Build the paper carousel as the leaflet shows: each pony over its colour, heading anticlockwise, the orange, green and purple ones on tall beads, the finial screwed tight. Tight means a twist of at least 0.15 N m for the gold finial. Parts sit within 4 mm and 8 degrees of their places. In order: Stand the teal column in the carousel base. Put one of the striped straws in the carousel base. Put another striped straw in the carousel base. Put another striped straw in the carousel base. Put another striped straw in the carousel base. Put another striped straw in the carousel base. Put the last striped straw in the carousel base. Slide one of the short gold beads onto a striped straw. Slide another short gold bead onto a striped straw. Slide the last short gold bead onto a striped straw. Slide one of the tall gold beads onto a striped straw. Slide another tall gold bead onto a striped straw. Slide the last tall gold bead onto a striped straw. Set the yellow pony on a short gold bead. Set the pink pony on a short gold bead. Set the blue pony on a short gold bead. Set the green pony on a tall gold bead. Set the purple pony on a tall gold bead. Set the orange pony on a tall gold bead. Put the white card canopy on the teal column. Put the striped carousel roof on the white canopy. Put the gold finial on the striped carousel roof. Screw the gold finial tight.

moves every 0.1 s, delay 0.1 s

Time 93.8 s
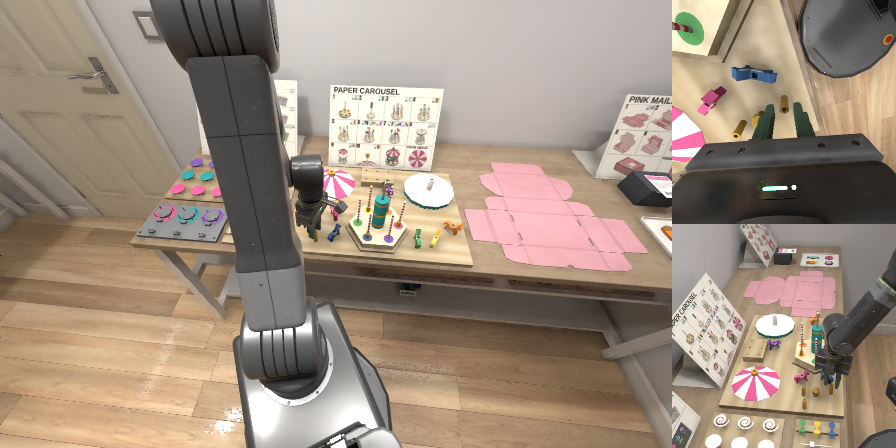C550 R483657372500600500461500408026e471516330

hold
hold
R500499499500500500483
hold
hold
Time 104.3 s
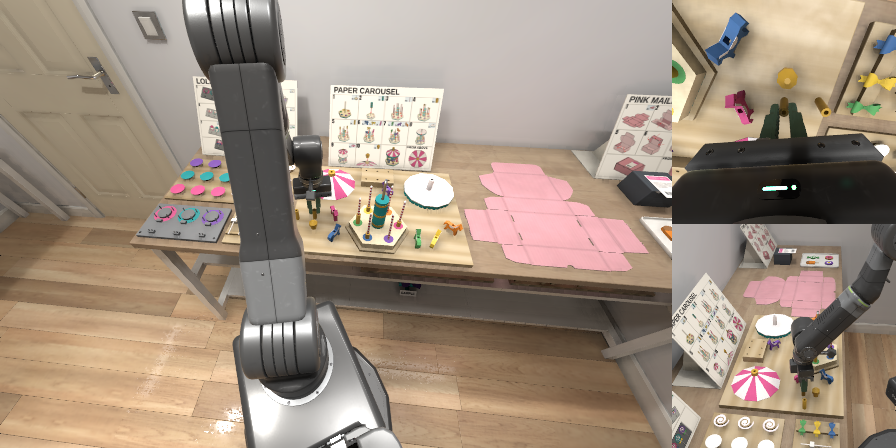C550 R482658395500600500401500488013e470524344

R500475499501500500497
R500461499
R500452499
R504451499
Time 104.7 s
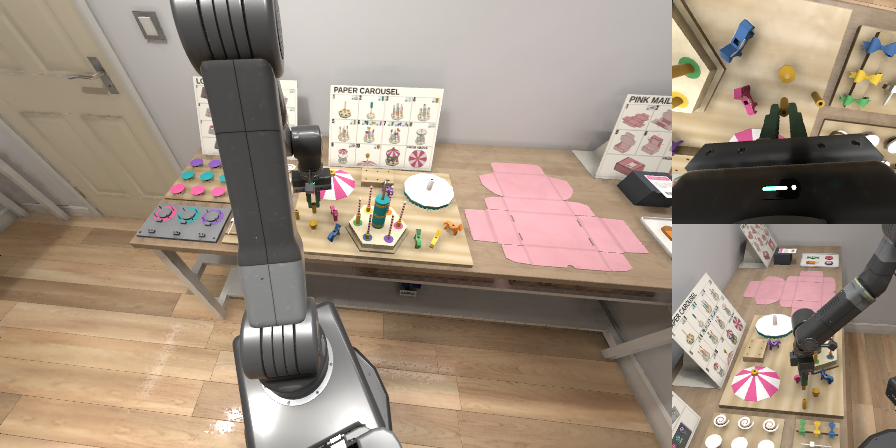C550 R482648395500600501401500488013e471519336

R510455499
R525462499
R538469500
R547476501
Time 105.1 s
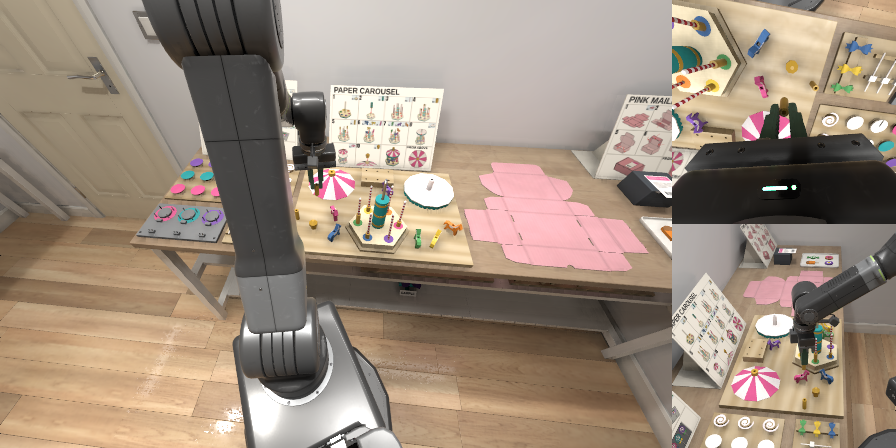C550 R487629395500600501401500488013e474513323

R551481501
R552485501
R553488501
R553490500
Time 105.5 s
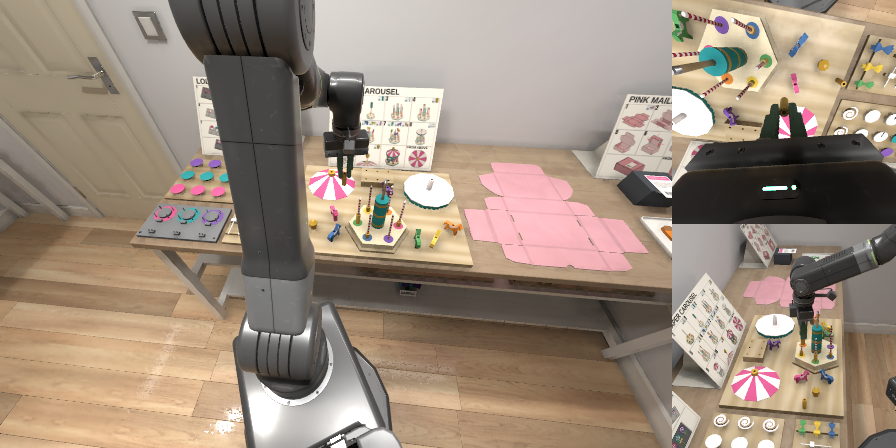C550 R508620395499600501401500488013e481512322

R553492500
R551496501
R548500501
R535506500
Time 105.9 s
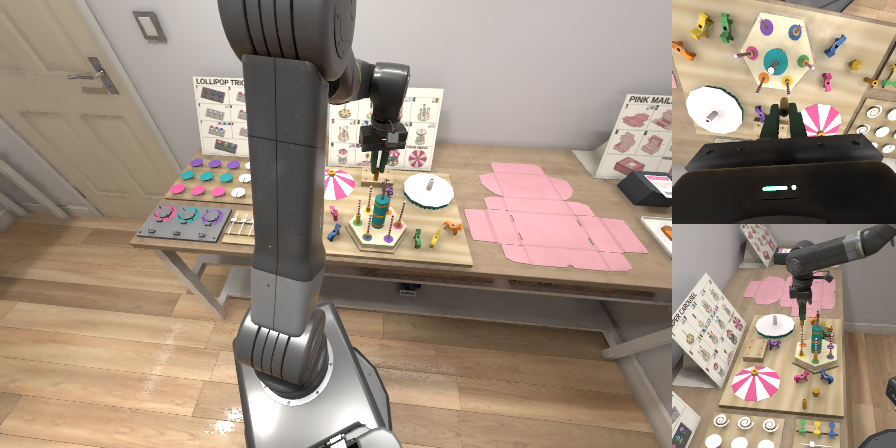C550 R531617396499600501401499488013e490515325

R520510499
R507507499
hold
R499500499
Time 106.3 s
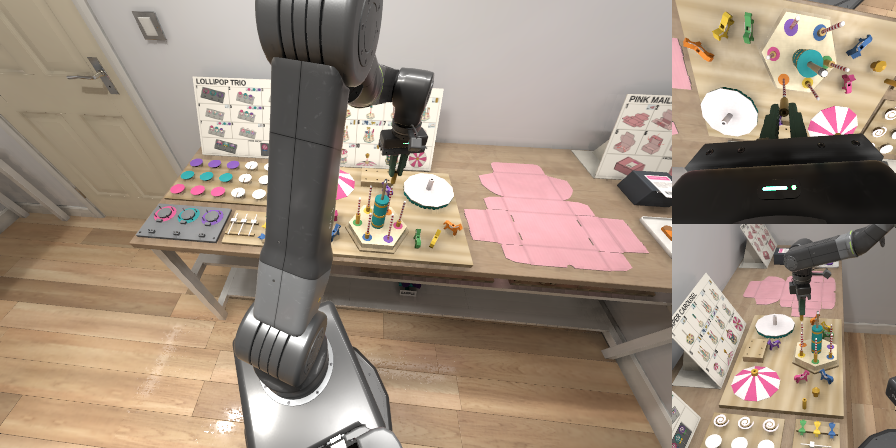C550 R542620396500600500401500488013e495517329

hold
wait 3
R498499500
hold
hold
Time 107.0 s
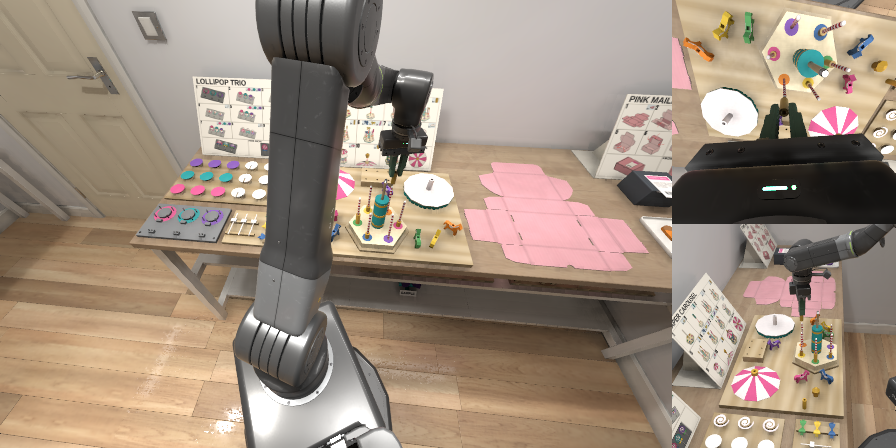C550 R542621396500600501401500488013e495517329

hold
R500500498
R500502497
R499503497
R499504498
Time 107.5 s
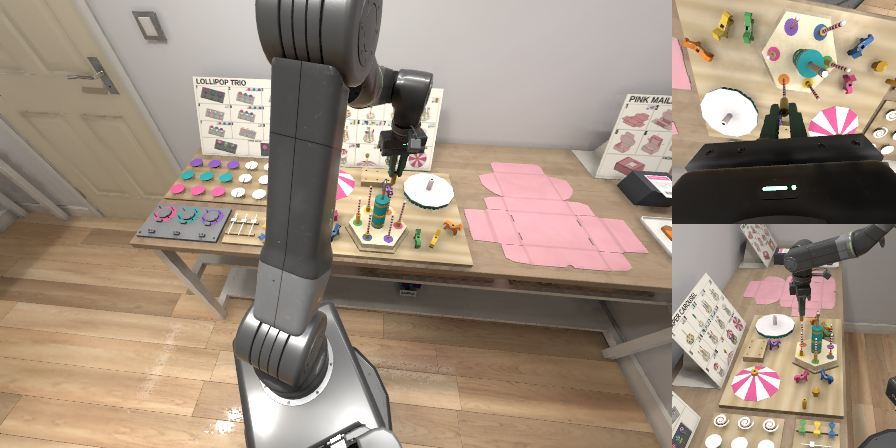C550 R542621396500600501401500488013e495517329

R499504499
R500504499
R499503499
R499503499
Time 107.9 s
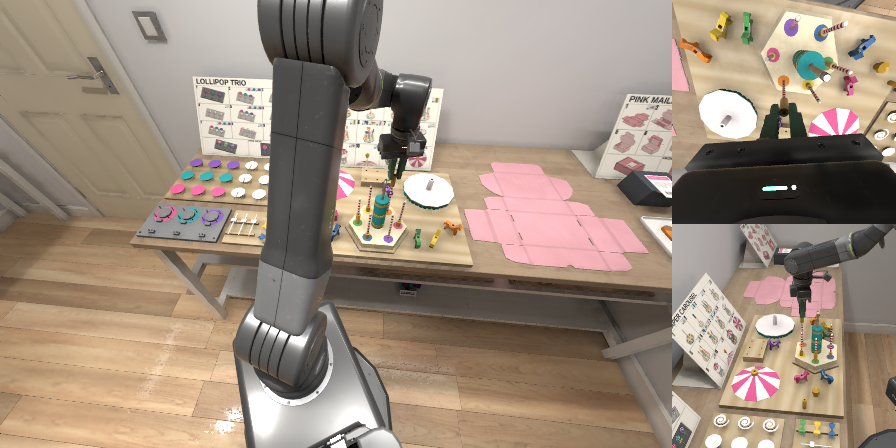C550 R542623395500600500401500488013e495518330

R499504499
R500504499
R500503499
hold
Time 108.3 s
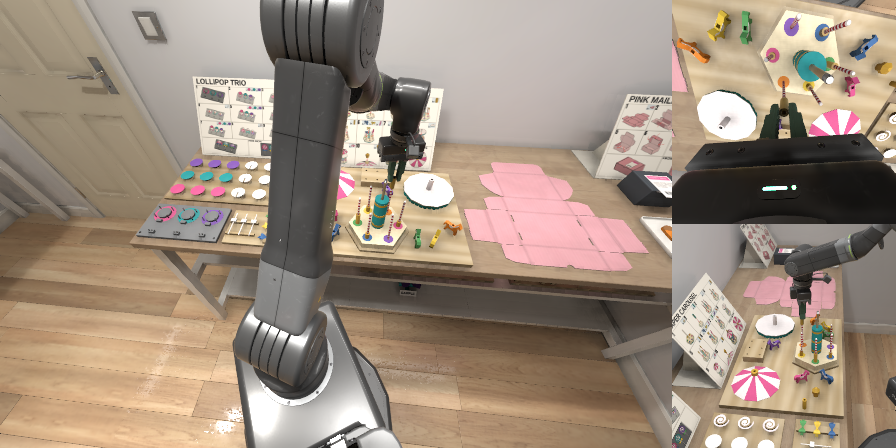C550 R542625395500600500401500488013e496518330

hold
hold
R499508499
R499518498
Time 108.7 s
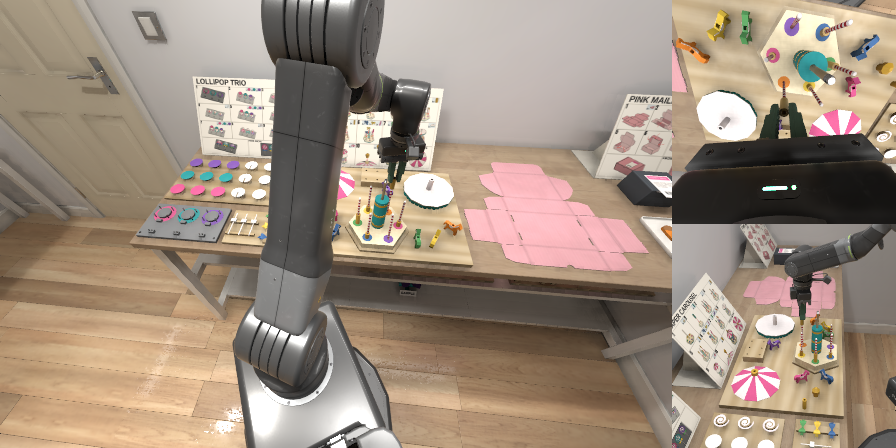C550 R542626395500600501401500488013e496518331

R499526498500500499500
R500529498
R500531498500500499500
R500530498
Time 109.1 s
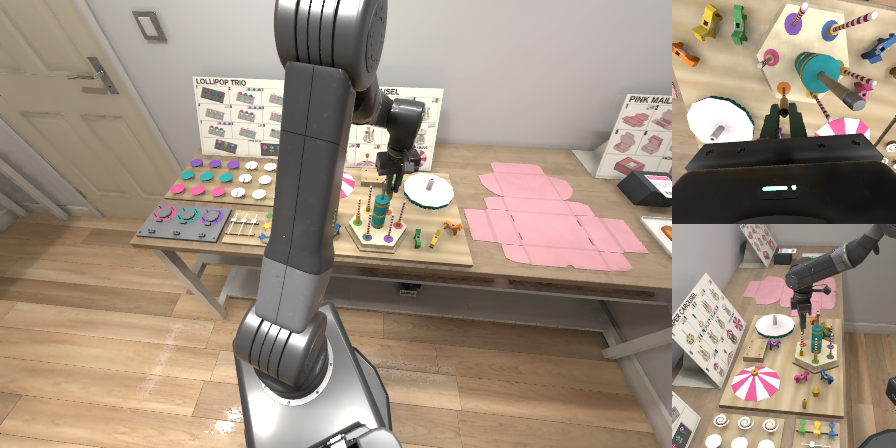C550 R542638395501600500401501488013e498521335

R499527497
R499523498
R500517498
R500510499500500500510
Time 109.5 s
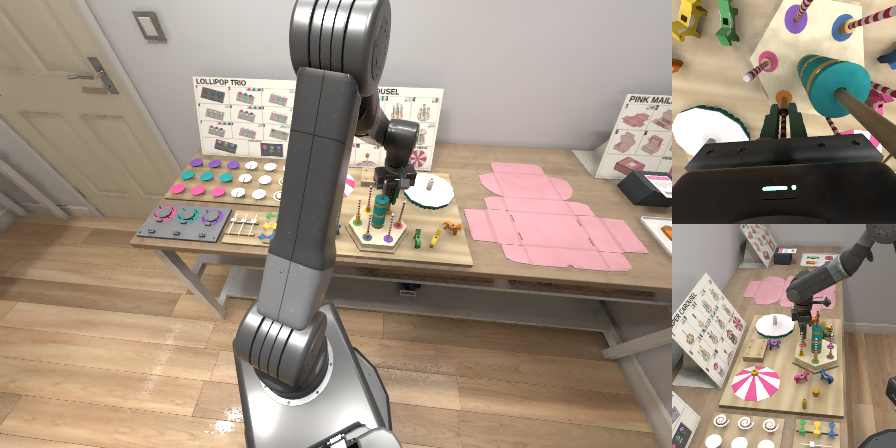C550 R542649394501600500401501488013e500525341

hold
R499500499
hold
hold
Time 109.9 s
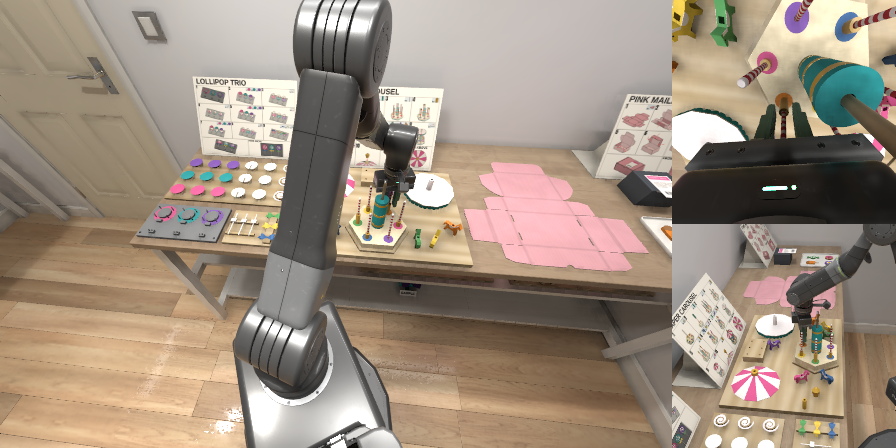C550 R542651394501600500401501488023e501526343

hold
R500488499
R500475499
R499461499
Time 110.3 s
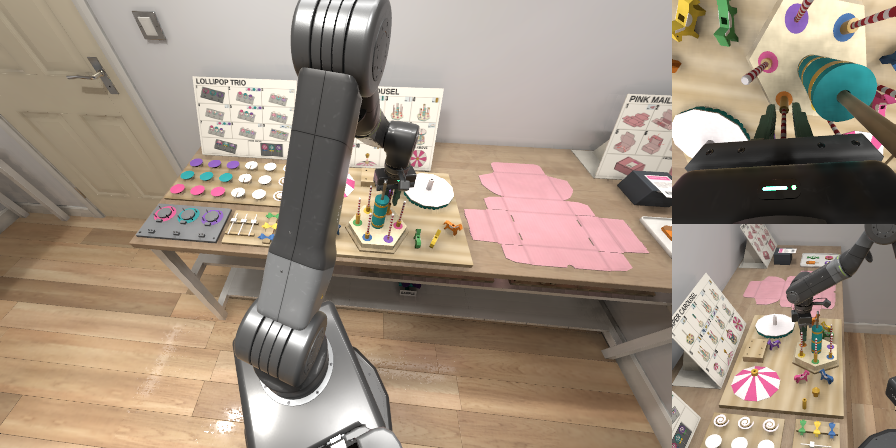C550 R542648394501600500401501488023e500526341

R499453499
R498453499
R494459499
R482472499
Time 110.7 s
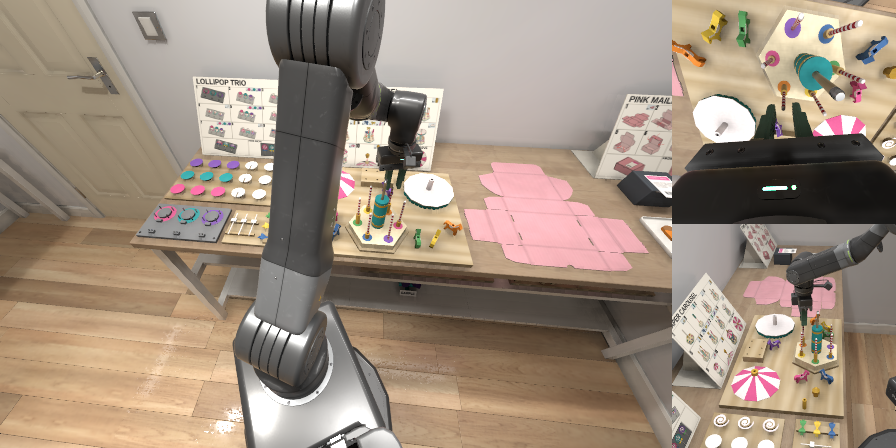C550 R541629394501600500401501488023e496519332

R468484499500500500504
R456496499
R450503499
R448509499
